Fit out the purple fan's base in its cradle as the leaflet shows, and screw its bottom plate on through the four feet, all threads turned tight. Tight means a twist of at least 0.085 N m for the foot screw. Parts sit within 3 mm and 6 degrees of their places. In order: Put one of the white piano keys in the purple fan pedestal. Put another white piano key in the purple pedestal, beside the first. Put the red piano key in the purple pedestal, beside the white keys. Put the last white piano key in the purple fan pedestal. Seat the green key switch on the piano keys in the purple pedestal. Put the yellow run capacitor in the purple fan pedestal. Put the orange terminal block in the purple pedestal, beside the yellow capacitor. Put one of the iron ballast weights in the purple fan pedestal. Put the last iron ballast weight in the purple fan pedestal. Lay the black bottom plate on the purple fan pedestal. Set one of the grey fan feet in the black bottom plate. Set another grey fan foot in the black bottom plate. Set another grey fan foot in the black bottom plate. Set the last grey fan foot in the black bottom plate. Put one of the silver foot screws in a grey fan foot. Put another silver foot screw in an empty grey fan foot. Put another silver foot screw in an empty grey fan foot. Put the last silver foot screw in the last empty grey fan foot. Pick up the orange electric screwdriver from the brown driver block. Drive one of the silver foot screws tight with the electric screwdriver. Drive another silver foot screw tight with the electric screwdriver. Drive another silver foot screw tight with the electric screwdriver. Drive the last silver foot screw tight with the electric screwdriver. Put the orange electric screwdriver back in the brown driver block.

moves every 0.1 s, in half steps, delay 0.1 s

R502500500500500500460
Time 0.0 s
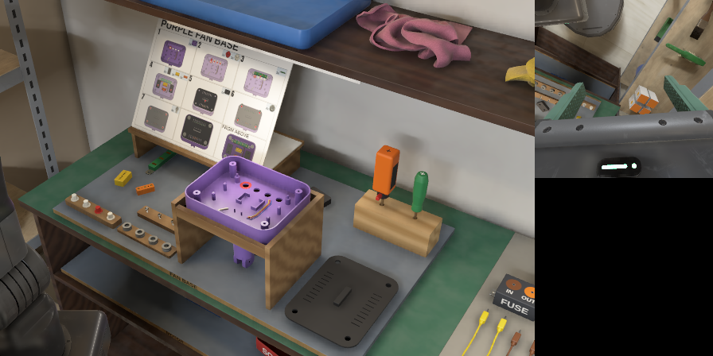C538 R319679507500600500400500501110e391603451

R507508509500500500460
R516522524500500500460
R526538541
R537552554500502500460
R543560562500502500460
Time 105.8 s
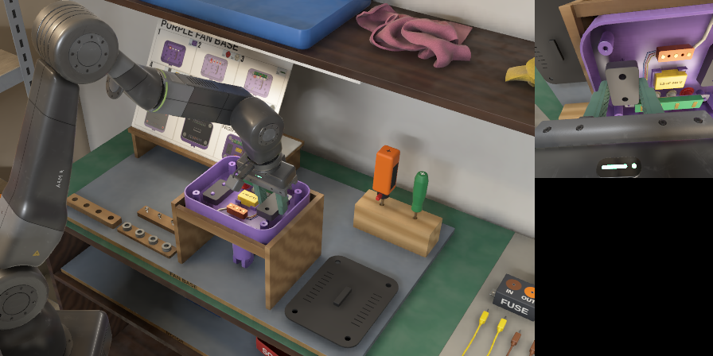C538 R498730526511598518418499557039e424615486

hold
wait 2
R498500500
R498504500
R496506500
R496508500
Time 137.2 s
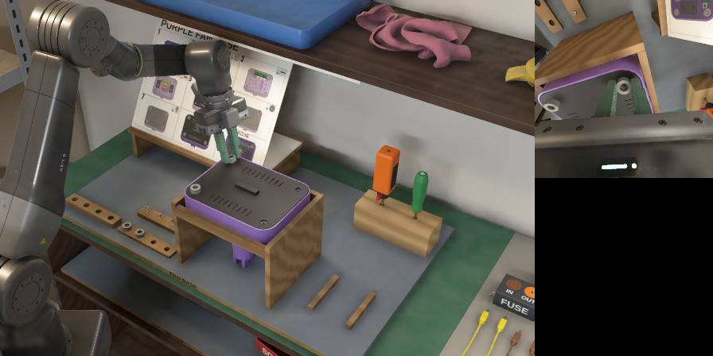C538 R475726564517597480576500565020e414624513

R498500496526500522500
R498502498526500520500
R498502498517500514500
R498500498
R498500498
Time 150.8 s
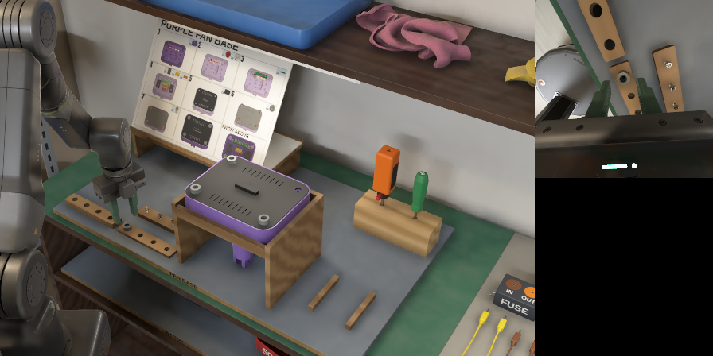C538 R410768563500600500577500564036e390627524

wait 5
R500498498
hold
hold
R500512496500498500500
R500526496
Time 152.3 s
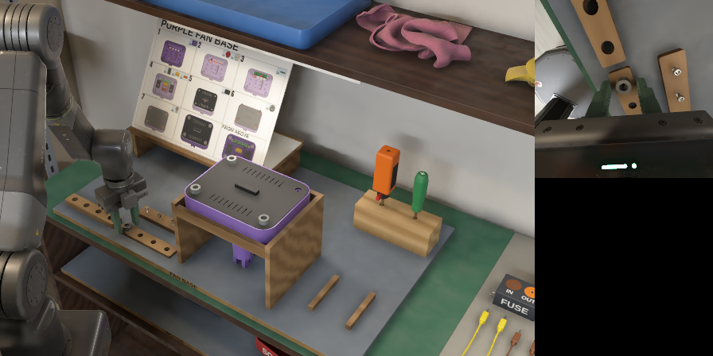C538 R411774562500600500576500565036e391631529

hold
R498498498500500500474
hold
hold
hold
R500496498
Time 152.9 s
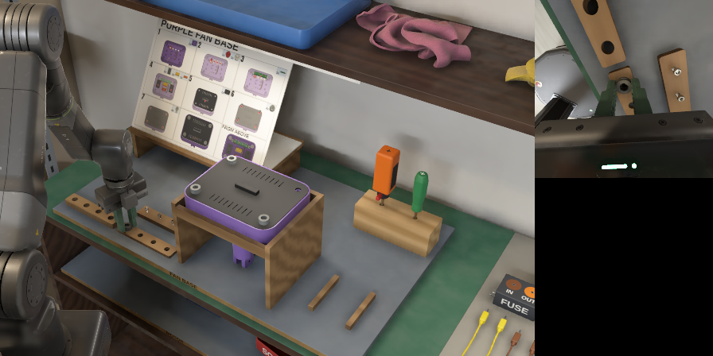C538 R411774562500600500576500565020e391632529

R502478498
R504456498
R516434495498500498500
R533422491
R551416489496500496500
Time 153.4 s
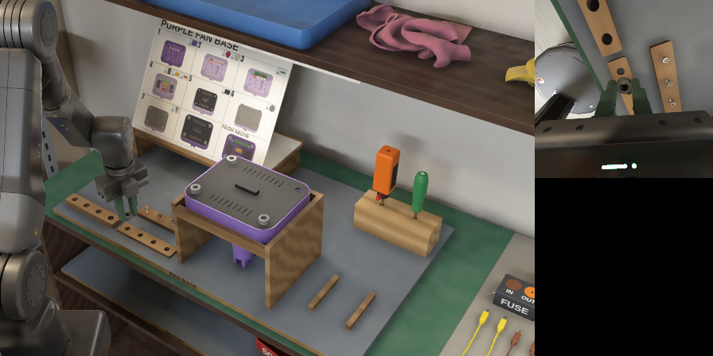C538 R413764562501600499576500565020e391626523

R564418486494500495500
R572422484495500493500
R576424485495500493500
R576426483495500493500
R578428483495500493500
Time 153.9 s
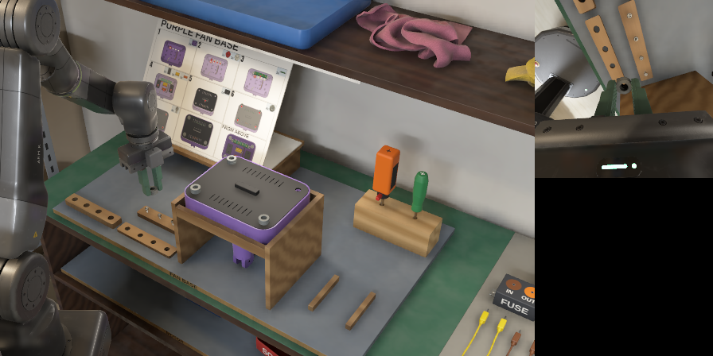C538 R432742558505600495576500565020e397617508

R580430481495500493500
R580434481494500495500
R584440480494500495500
R590448478493502493500
R595460475493502493500
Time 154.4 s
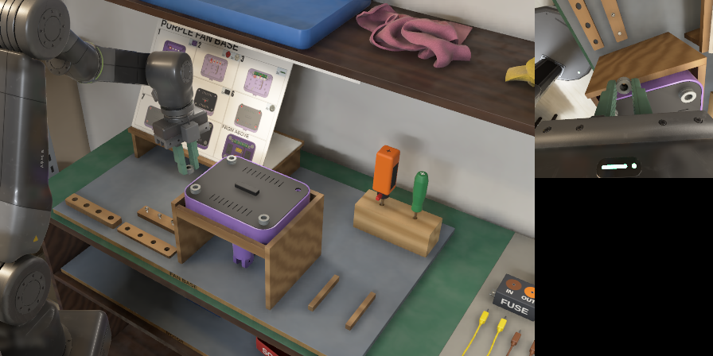C538 R455724553509599490576500565020e403613499

R599474475495500493500
R601486473494500495500
R603494471494500495500
R603500471495500493500
R601500471495500493500
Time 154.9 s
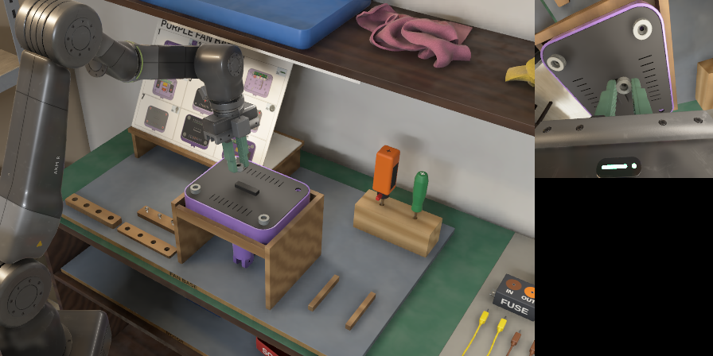C538 R483719546513598484577500564020e414617500

R597498471494500495500
R595498471494500495500
R581504475494500495500
R562508480496500496500
R535514487
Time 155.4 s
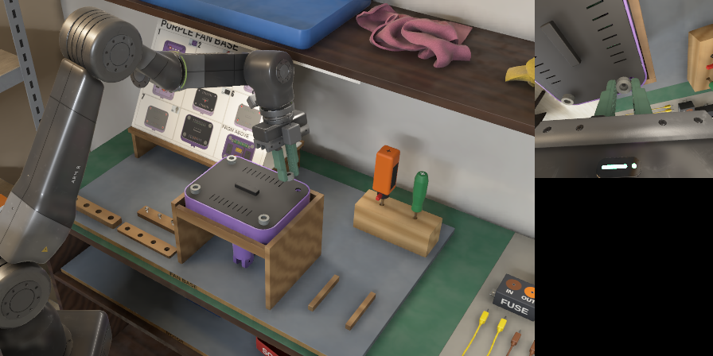C538 R508720539517596479577501564020e429624503

R515518493
R502512498
R498504498
hold
hold
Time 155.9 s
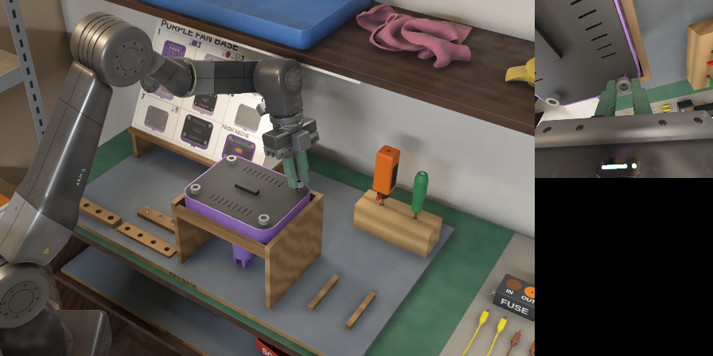C538 R512724538517596479577500564020e432627504

hold
hold
hold
R496498500
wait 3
R498506498
R496512498498500498500
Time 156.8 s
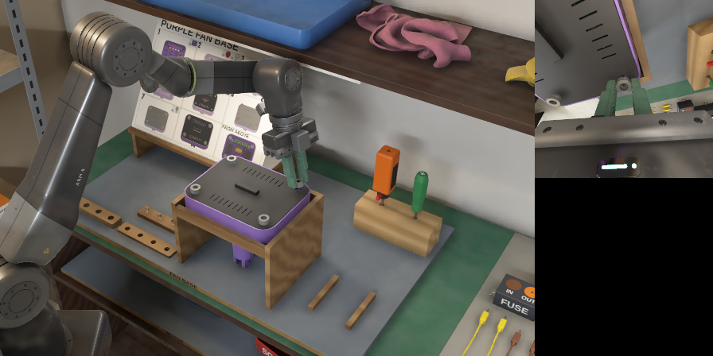C538 R511724538517596479577500564020e432627504

R496510498
hold
R498500500502500502500
R496500502506500505500
R496500500513500511500
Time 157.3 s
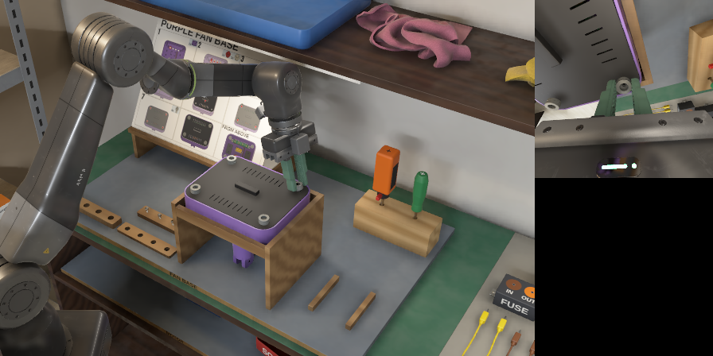C538 R511726539517596479577500564020e432628505

R496500498520500518500
R498500498526500520500
R498500498526500520500
R498500498517500514500
R500502498
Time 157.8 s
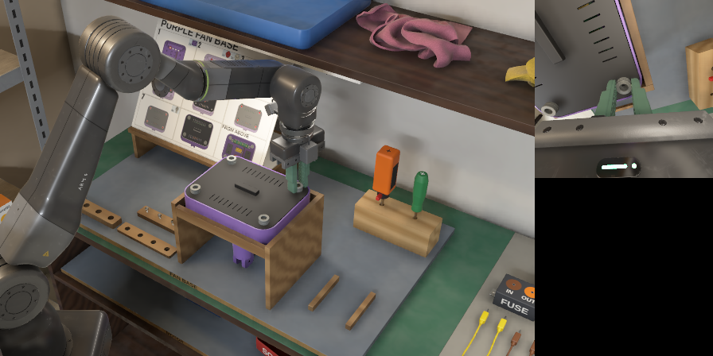C538 R511726538501600498577500564020e436627500

hold
R498500498
hold
hold
R498500498500500500510
R498500498500500500508
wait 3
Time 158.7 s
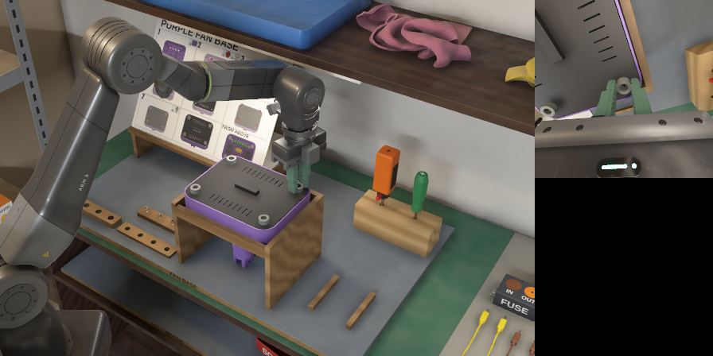C538 R511726538500600499577500564025e437627499

hold
hold
R496486500
R494468499
R479464506500498498500
R461474514498496498500
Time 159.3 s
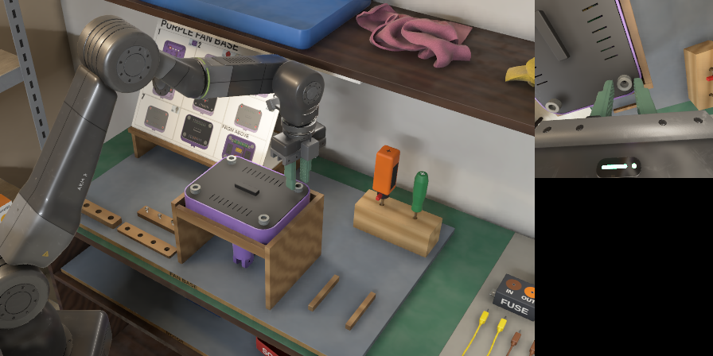C538 R510723539500600499577500564028e436626499

R438486524496494496500
R417496533496492496500
R404500535496490496500
R400500537497490494500
R400498537497490494500
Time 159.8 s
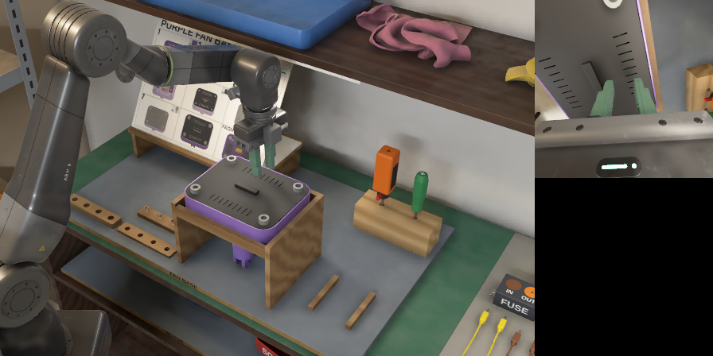C538 R490721547505600496572499570028e424620499

R400498535497490494500
R401506533494490495500
R401516533494490495500
R407532530496490496500
R413552524496490496500
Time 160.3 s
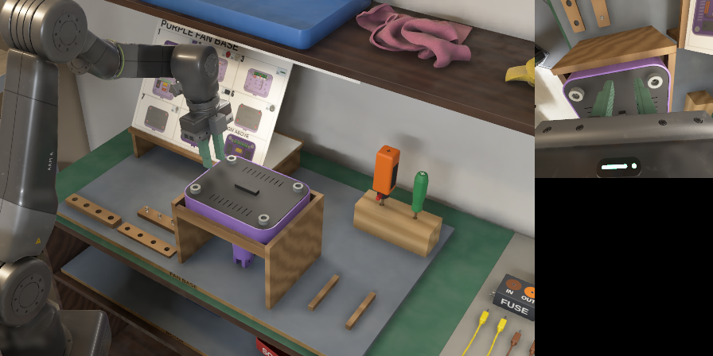C538 R463723557511599492565499576028e408615501

R428572516494490495500
R443586509496492496500
R458594502496494496500
R472598495496494498500
R483598492498496498500
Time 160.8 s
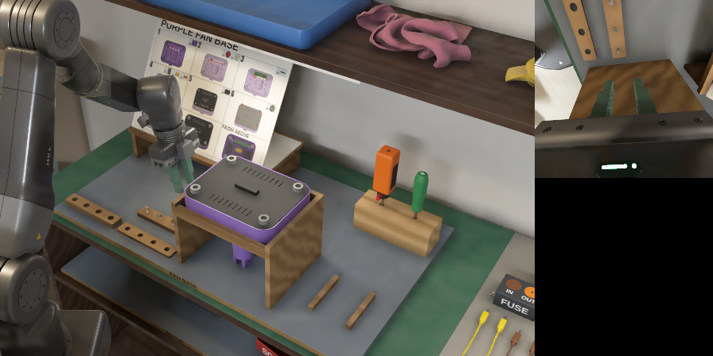C538 R447746560516598489558500581028e403620512

R493590491500498498500
R499572492
R503552492500500500500
R503530494
hold
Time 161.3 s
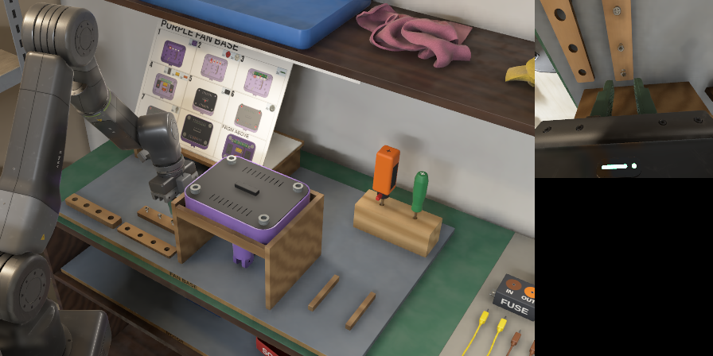C538 R446766559517598488557500582028e406631525

hold
R500500498
R500512496
R500522496
R502522496
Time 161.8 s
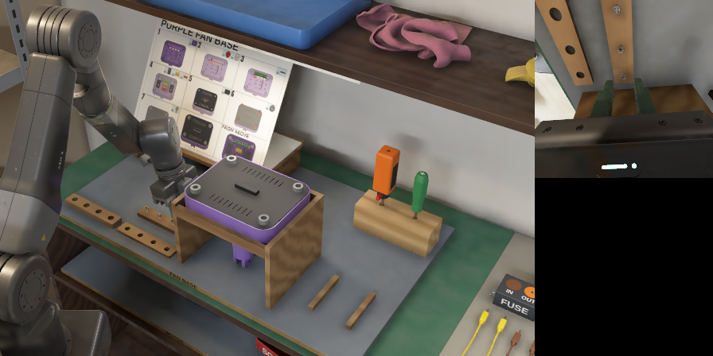C538 R447768558517598488557500582028e407632526

R502518496
hold
hold
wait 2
R500500498500500500480
hold
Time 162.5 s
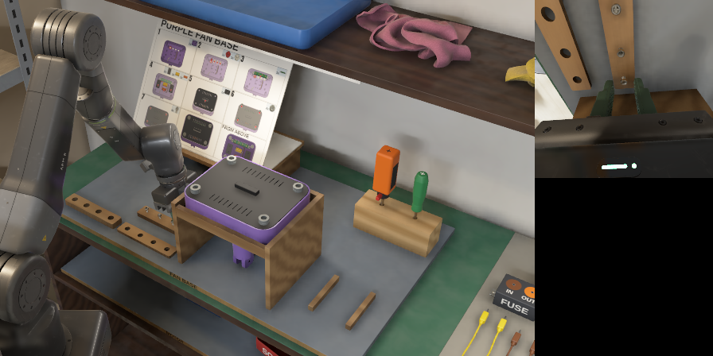C538 R447772558517598488557500582028e408635529

hold
hold
hold
hold
R498494498
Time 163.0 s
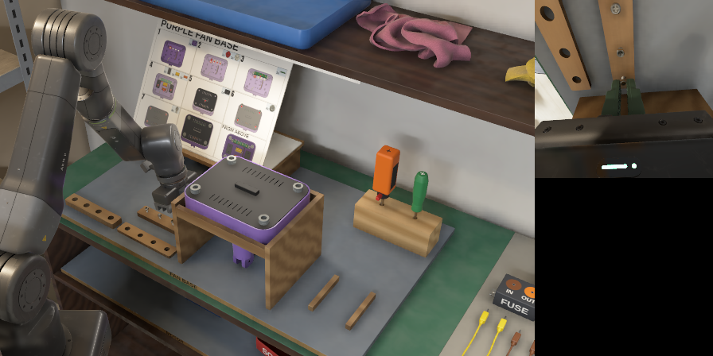C538 R447772558517598488557500582008e409635529

R498476498
R496452500500500500497
R486428501500498498506
R478410500
R478400494
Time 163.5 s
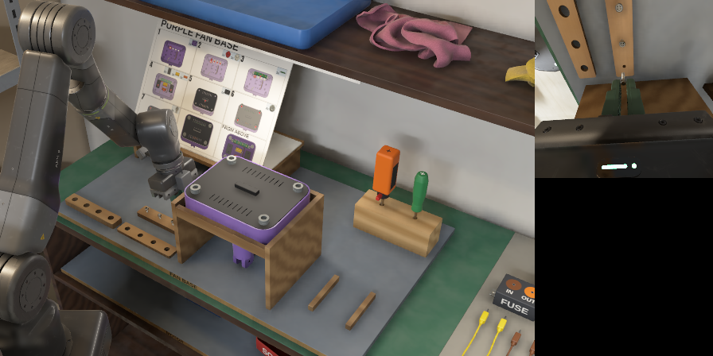C538 R446760558518598488556500583008e406629523

R487394487
R500394476
R515398467
R528404458
R535408451
